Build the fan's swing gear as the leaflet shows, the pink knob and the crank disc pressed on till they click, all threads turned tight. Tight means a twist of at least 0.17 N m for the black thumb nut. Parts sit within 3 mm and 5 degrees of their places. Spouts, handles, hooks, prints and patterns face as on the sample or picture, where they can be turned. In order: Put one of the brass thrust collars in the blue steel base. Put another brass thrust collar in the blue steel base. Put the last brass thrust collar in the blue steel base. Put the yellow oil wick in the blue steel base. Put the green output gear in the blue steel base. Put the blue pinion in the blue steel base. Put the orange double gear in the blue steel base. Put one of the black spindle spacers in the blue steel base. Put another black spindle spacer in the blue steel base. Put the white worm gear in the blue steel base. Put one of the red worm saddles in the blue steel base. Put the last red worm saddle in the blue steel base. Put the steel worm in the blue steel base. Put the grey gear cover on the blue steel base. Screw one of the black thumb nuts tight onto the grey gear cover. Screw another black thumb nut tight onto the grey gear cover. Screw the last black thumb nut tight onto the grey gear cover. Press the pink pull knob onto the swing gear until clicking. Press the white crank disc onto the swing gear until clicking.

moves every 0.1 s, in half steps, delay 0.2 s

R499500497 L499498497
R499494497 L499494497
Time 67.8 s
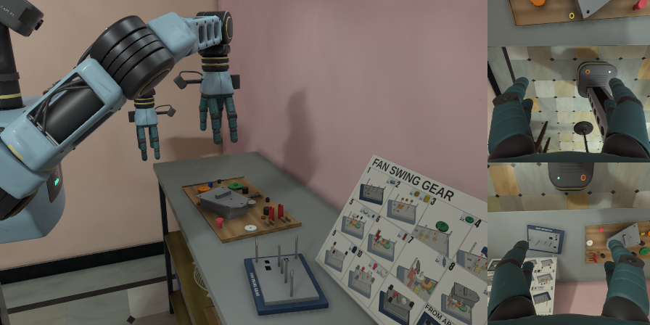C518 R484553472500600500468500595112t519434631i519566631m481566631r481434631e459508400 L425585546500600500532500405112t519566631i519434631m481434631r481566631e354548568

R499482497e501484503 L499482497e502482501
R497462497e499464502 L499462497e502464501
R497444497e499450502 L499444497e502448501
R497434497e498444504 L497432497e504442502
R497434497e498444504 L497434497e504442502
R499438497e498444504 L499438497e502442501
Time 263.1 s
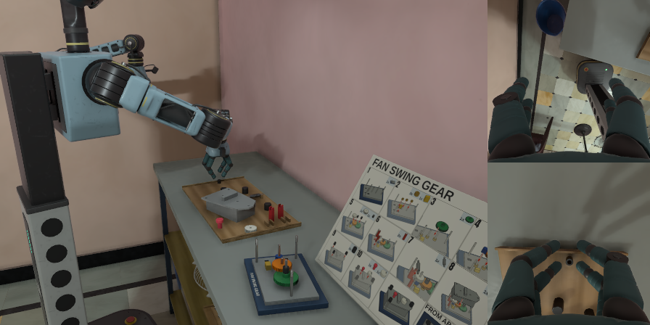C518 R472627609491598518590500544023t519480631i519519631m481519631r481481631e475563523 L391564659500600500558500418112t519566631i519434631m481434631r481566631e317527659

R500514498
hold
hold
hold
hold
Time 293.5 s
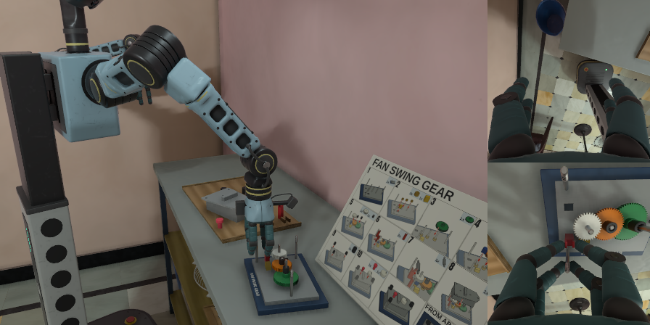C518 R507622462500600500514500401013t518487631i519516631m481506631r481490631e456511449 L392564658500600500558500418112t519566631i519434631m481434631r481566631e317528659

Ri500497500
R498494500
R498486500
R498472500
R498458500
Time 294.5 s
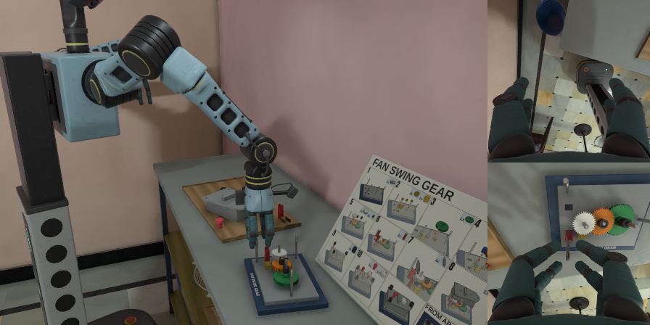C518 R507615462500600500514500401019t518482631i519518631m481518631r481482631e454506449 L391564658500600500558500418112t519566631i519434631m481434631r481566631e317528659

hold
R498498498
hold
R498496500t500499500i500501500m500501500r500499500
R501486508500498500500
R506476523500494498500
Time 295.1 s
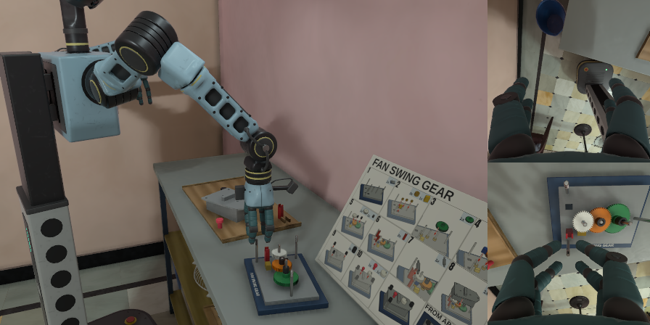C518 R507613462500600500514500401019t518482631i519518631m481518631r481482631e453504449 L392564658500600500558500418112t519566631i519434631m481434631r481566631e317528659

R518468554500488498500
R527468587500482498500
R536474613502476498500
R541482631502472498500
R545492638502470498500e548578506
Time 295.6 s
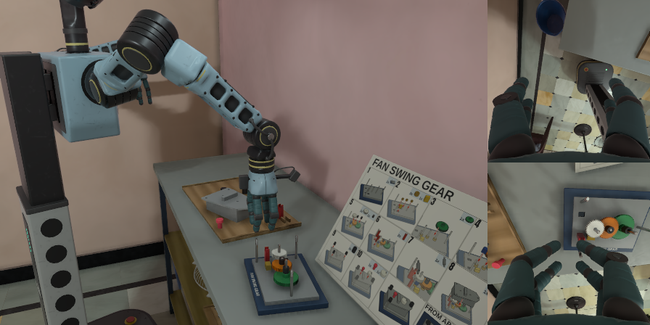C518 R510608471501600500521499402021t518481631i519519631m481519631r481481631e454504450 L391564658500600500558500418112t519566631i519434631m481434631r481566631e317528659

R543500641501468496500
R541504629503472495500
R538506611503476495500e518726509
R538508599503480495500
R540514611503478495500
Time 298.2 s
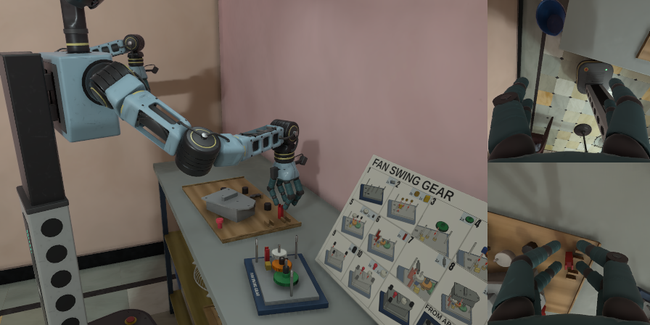C518 R529623531504600503564500423021t518481631i519519631m481519631r481481631e471566477 L391564658500600500558500418112t519566631i519434631m481434631r481566631e317528659

Rt500505500i500495500m500494500r500505500
hold
Rt500505500i500495500m500494500r500505500
Rt500505500i500495500m500494500r500505500
Rt500505500i500495500m500497500r500503500
Rt500505500i500495500m500499500r500500499
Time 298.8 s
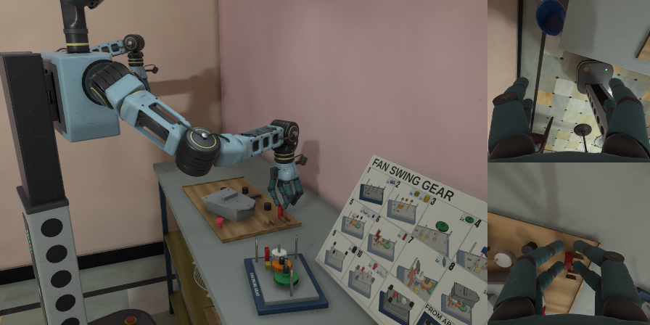C518 R529623531504600503564500423012t518486631i519515631m481514631r481485631e471566477 L391564658500600500558500418112t519566631i519434631m481434631r481566631e317528659

Rt500505500i500495500m500500499r500500499
Rt500505500i500495500
Rt500502500i500497500m500497499
Rt500502498i500496497m500492497r500506498
R498498498t500505496i500491495m500487495r500511496
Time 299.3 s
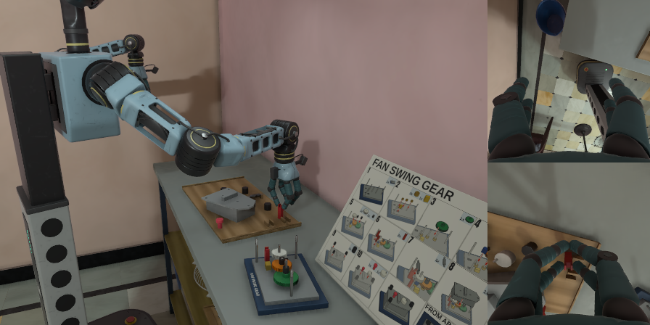C518 R529623531504600503564500423000t518493631i519508631m481514632r481485631e471566477 L391564658500600500558500418112t519566631i519434631m481434631r481566631e317528659

R498488498t500505497
R498476498t500501499i500497498m500494498r500506498e508486497
R499460494t500501500i500498499
R499454482500504500500
R498464443500512500500i500497499
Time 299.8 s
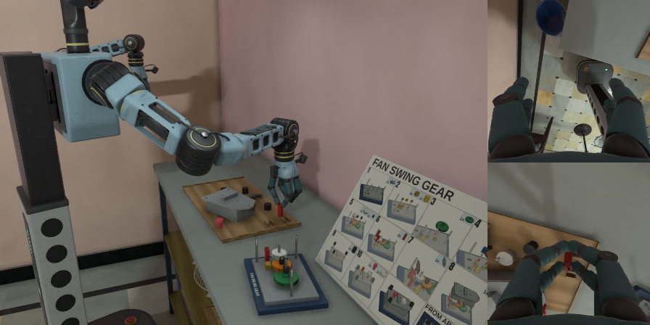C518 R529621531504600503564500423000t518494630i519506630m481511631r481485631e471566477 L391564658500600500558500418112t519566631i519434631m481434631r481566631e317528659

R497478403500522500500
R497492368500530502500
R498498352500534502500
R497500344500536500500
R497502342498538500500
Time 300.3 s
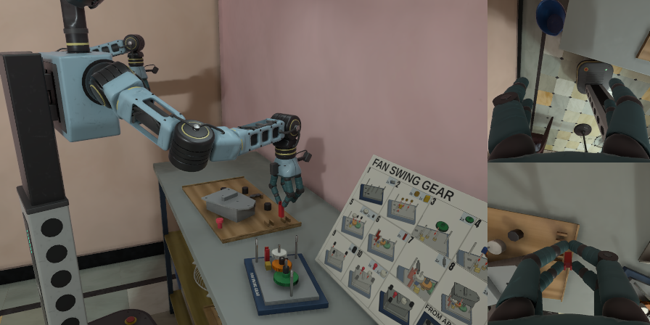C518 R529616516505600503554500416000t518493630i519507630m481512631r481485631e469560467 L391564658500600500558500418112t519566631i519434631m481434631r481566631e317528659

R495500343498538500500
R495500346498536500500e495328460
R496500352500534500500
R498498360500532500500
R499496380500530498500
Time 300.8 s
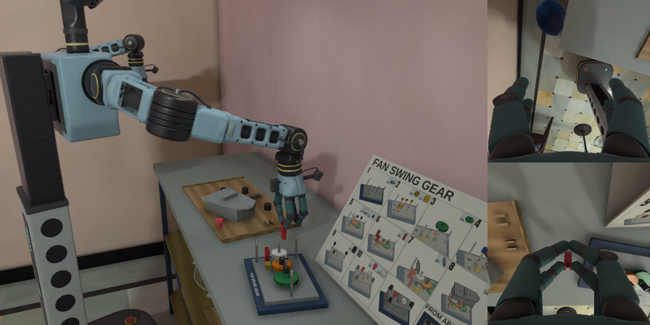C518 R529617488505600502533500406000t518493630i519507630m481512631r481485631e462539451 L391564658500600500558500418112t519566631i519434631m481434631r481566631e317528659

R500496407498522498500
R498498443498514498500
hold
R496500490
hold
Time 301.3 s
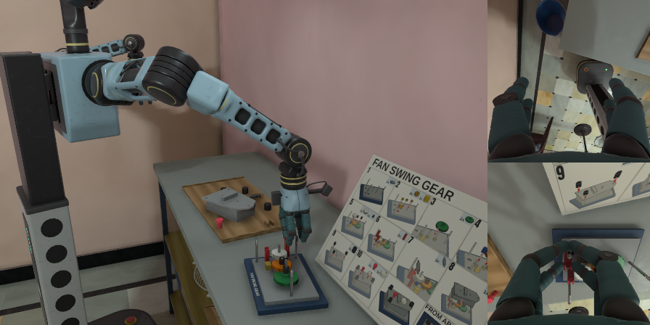C518 R529617465505600501515500401000t518493630i519507630m481512631r481485631e463520452 L391564658500600500558500418112t519566631i519434631m481434631r481566631e317528659

hold
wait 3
R498502500
R496504501
R496506499
R498506498
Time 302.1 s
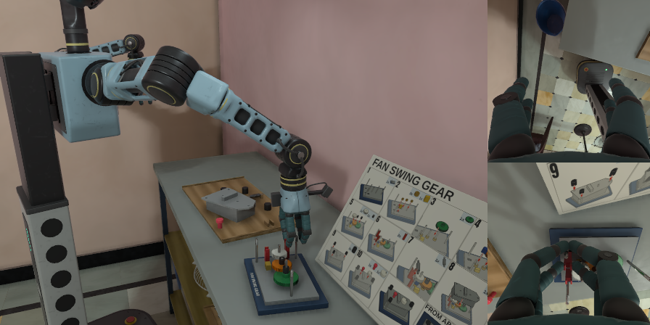C518 R529618465505600501515500401000t518493630i519507630m481512631r481485631e463520452 L392564658500600500558500418112t519566631i519434631m481434631r481566631e317528659

R498506498
R498506500
R498506500
R498506500
hold
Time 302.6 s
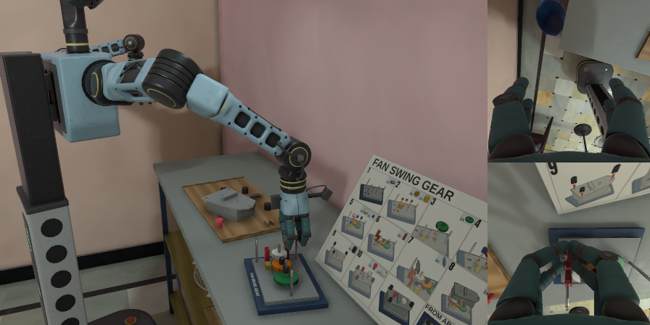C518 R529619465505600501515500401000t518493630i519507630m481512631r481485631e463521451 L392564658500600500558500418112t519566631i519434631m481434631r481566631e317528659

hold
hold
R498500500
hold
hold
R498502498
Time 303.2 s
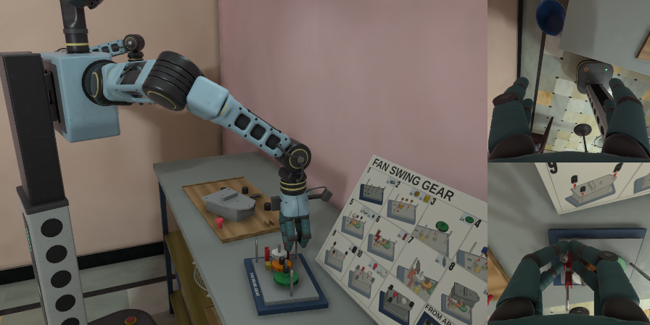C518 R529620465505600501515500401000t518493630i519507630m481512631r481485631e463522451 L392564658500600500558500418112t519566631i519434631m481434631r481566631e317528659

R498506498
R498508498
hold
R498502500
hold
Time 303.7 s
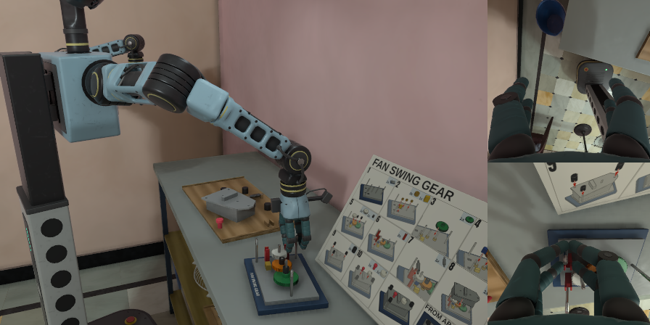C518 R529621464505600501515500401000t518493630i519507630m481512631r481485631e463524451 L392564658500600500558500418112t519566631i519434631m481434631r481566631e317528659

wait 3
Rt500501499i500498499m500495498r500505498
Rt500496500i500503500m500500499r500502499
Rt500490501i500509501m500505500r500498500
Rt500489501i500511501m500506500r500497500
Rm500505500r500497500
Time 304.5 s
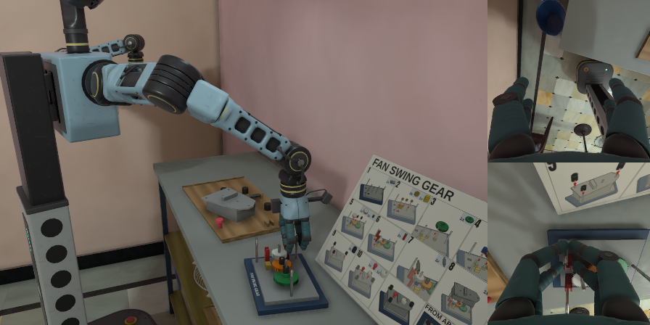C518 R529622465505600501515500401001t518491630i519508630m481513631r481485631e463524451 L392564658500600500558500418112t519566631i519434631m481434631r481566631e317528659

hold
Rm500501500
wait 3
R498482498
R496464501500498500500
R494442513501484504500
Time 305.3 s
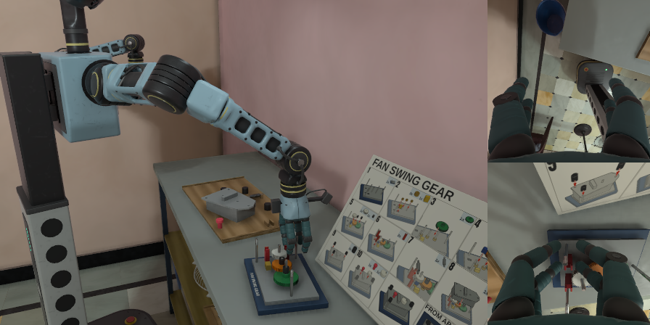C518 R529622465505600501515500401020t518482631i519518631m481518631r481482631e463524451 L392564658500600500558500418112t519566631i519434631m481434631r481566631e317528659

R489432530503464508500
R483440556504436511500
R481456576503414516500e507510503
R482474582501408518500
R483486578499414518500e507596491
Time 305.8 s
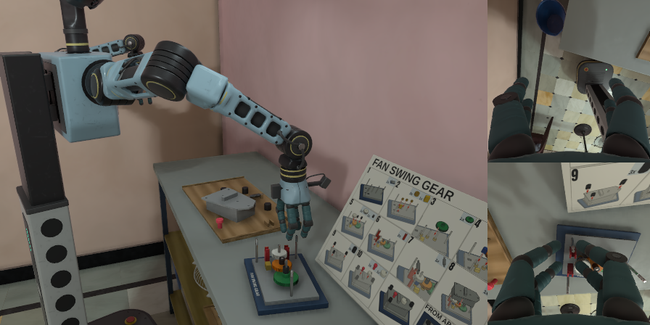C518 R528613467503600502525501403020t518482631i519518631m481518631r481482631e463517452 L392564658500600500558500418112t519566631i519434631m481434631r481566631e317528659

R485492566499422516500e494654491
R485496568497420515500e498676511
R486496584495408515500e515660542
R486498606491394516500
R487498622487386517500
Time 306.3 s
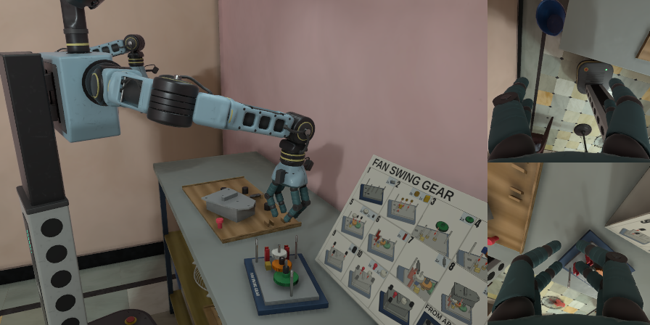C518 R524609483489599499578508438020t518482631i519518631m481518631r481482631e463536451 L392564658500600500558500418112t519566631i519434631m481434631r481566631e317528659

R486500630482382513500
R484502631482382511500
R482504629479382508500e545530594
R480506629479382506500e540518588
R476508630478380502500
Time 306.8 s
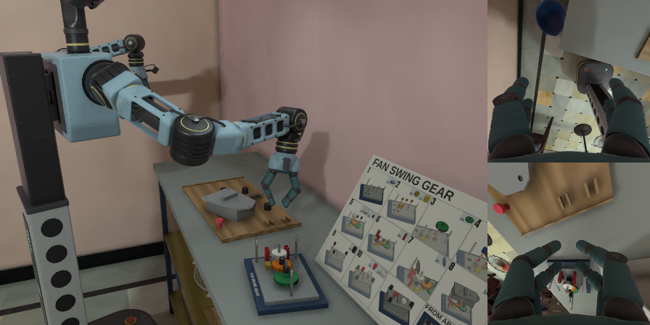C518 R522609503486597482599515500020t518482631i519518631m481518631r481482631e470557467 L392564658500600500558500418112t519566631i519434631m481434631r481566631e317528659

R474512632480380500500
R471514635481380495500
R467518634481382493500
R462522632482382489500
R460526633485380486500
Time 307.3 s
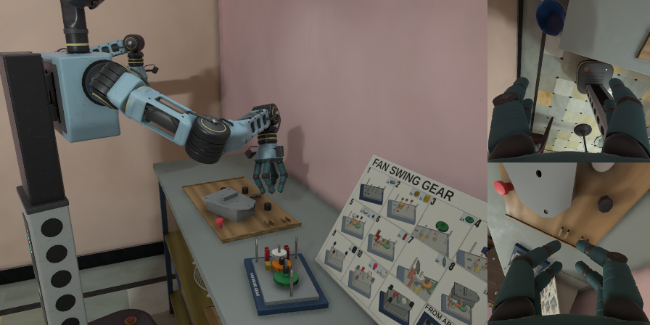C518 R518611531510592463562524575020t518482631i519518631m481518631r481482631e477561484 L391564658500600500558500418112t519566631i519434631m481434631r481566631e317528659

R458530629487382484500
R457538623491386483500
R463542600494406487500
R472544570496430490500
R483534540499458494500
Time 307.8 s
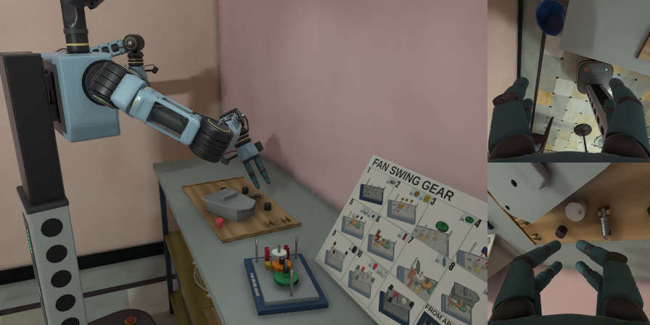C518 R511617558546586475491532594020t518482631i519518631m481518631r481482631e478564496 L391564658500600500558500418112t519566631i519434631m481434631r481566631e317528659

hold
hold
hold
hold
hold
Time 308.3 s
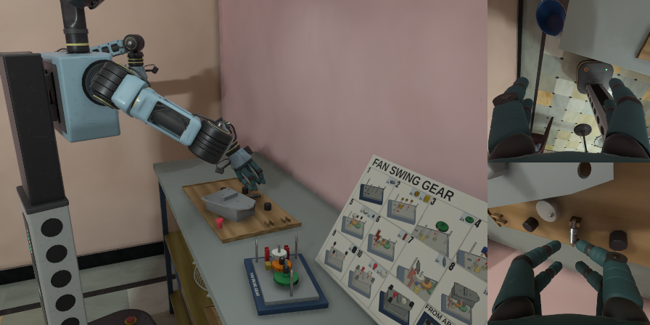C518 R508623568555583490464535586020t518482631i519518631m481518631r481482631e477566498 L391564658500600500558500418112t519566631i519434631m481434631r481566631e317528659

R500500498
R500504498
R499514496
R499524496
R499530496
R500530498
R500524498
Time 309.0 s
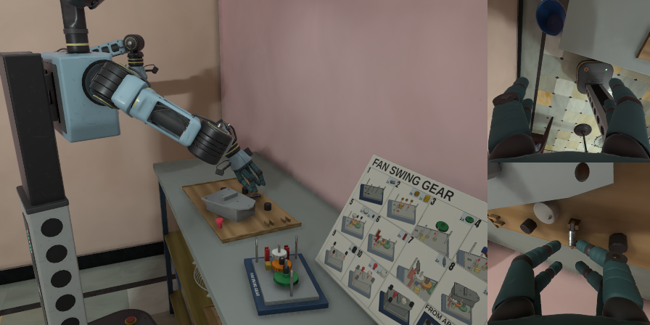C518 R508625568555583490463534587020t518482631i519518631m481518631r481482631e476567498 L391564658500600500558500418112t519566631i519434631m481434631r481566631e317528659

R500516498
hold
hold
hold
Rt500505500i500496500m500495500r500505500
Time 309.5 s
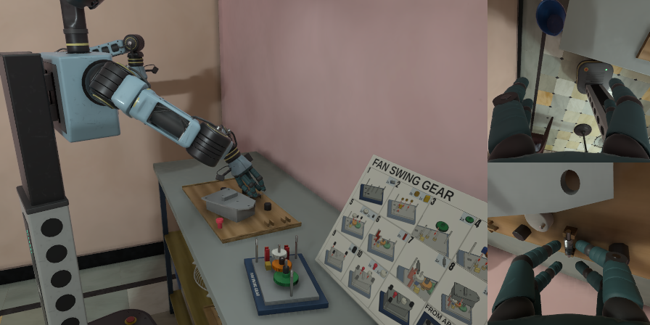C518 R508629568555583490464534587019t518482631i519517631m481518631r481482631e475568498 L391564658500600500558500418112t519566631i519434631m481434631r481566631e317528659

hold
Rt500505500m500495500
Rt500505500i500496501m500495500r500505500
Rt500505500i500496501m500495500r500505500
Rt500501500i500496500m500495500r500505500
Ri500501500m500495500r500505500
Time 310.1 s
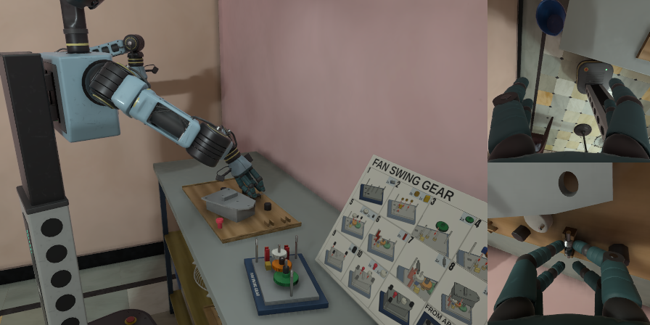C518 R508629568555583490464534587010t518487631i519513631m481513631r481487631e475568498 L391564658500600500558500418112t519566631i519434631m481434631r481566631e317528659

Rm500495500r500505500
Rt500503499i500498499m500499500r500501500
Rt500506498i500492498m500495498r500504498
Ri500491497m500494497r500505497
Rt500506498
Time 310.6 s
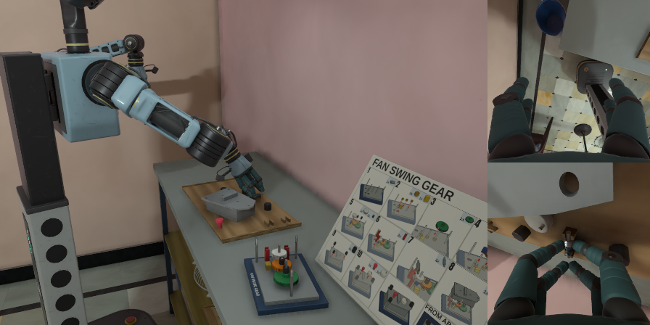C518 R508629568555583490464534587009t518488632i519513631m481507632r481493631e475568498 L391564658500600500558500418112t519566631i519434631m481434631r481566631e317528659

R500496498t500504498i500494498m500496498r500503498
R499486496
R504476489e509484492
R518470464498502498500i500493498
R533472435493506497500t500504499
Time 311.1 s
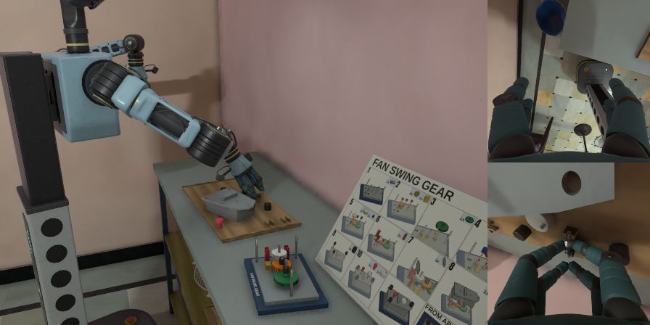C518 R508628568555583490463534587007t518489631i519512631m481506631r481493630e476568498 L391564658500600500558500418112t519566631i519434631m481434631r481566631e317528659

R546476405489508496500
R552478381487510494500
R552480369485510495500
R549482361485510495500
R542486359485510495500
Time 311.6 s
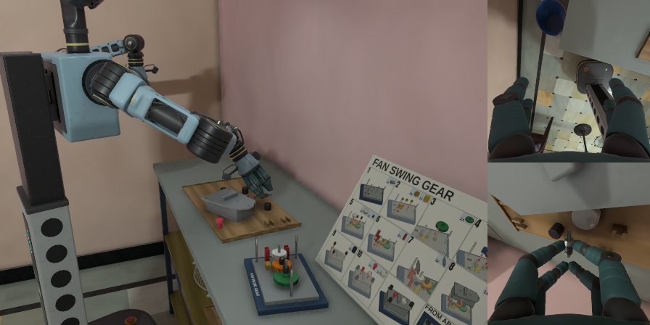C518 R516623553556581484468540586007t518489631i519512632m481506631r481493630e477563489 L391564658500600500558500418112t519566631i519434631m481434631r481566631e317528659

R536486358485510495500
R530488357485510495500
R523488354485512495500
R515488353483512497500
R507488353483512497500
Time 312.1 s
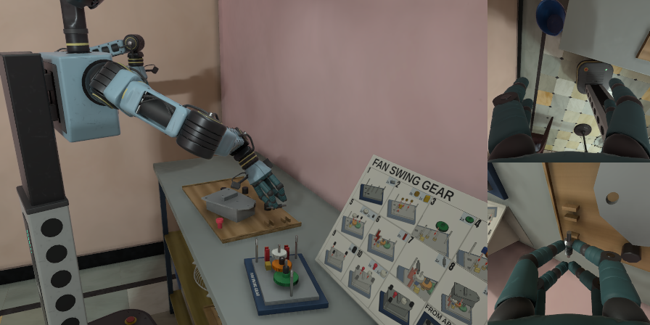C518 R524621524558577472475549583007t518489631i519512632m481506631r481493630e474555471 L391564658500600500558500418112t519566631i519434631m481434631r481566631e317528659

R501490354483510497500
R493490353483510497500
R487490354485510497500
R479492355485510497500
R474492360485510497500
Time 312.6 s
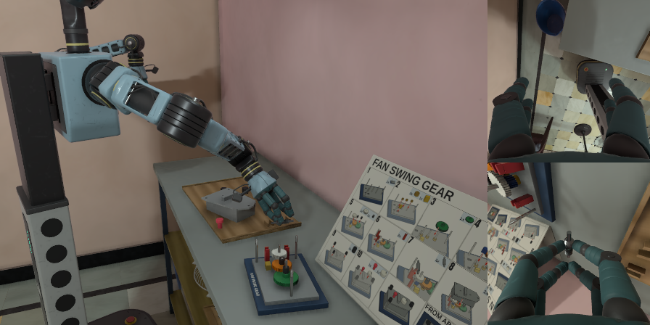C518 R525619495557572460482559579007t518489631i519512632m481506631r481493630e468544457 L391564658500600500558500418112t519566631i519434631m481434631r481566631e317528659

R472492373486510498500
R474494399487508498500
R479496428492506499500
R485498460496504499500
hold
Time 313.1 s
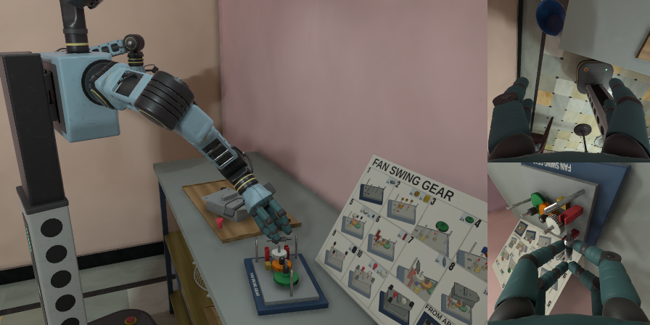C518 R520617470556566450488566574007t518489631i519512632m481506631r481493630e460531448 L391564658500600500558500418112t519566631i519434631m481434631r481566631e317528659

R497498492
hold
hold
hold
hold
R498502500500498498500
